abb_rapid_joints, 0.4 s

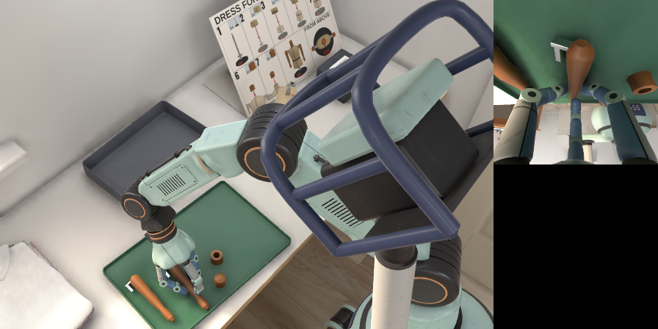R joints -26 40 90 10 67 143, 344 250 26, -50 2 -87, -47 -84 25, 20, tips 0 -20 147, 14 9 147, -15 9 147. Torso joints 204. Base. Camera -140 618 1218, 41 -46 -78, -74 -68 1
MoveAbsJ [-26.0,40.1,90.2,10.3,67.2,143.1], vmax, fine, tool0;
g_MoveTo 20.1;
Set_thumb [0.0,-20.4,146.8];
Set_index [13.6,8.6,147.3];
Set_middle [-15.2,8.8,146.6];
Set_torso [203.8];
Set_base [0.0,0.0,0.0];

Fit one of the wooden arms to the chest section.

MoveAbsJ [-26.0,39.8,90.2,10.3,67.4,143.2], vmax, fine, tool0;
g_MoveTo 4.4;
Set_thumb [0.0,-15.4,145.8];
Set_index [8.3,2.4,144.2];
Set_middle [-15.7,9.2,146.6];
Set_base [-0.1,-0.2,0.0];
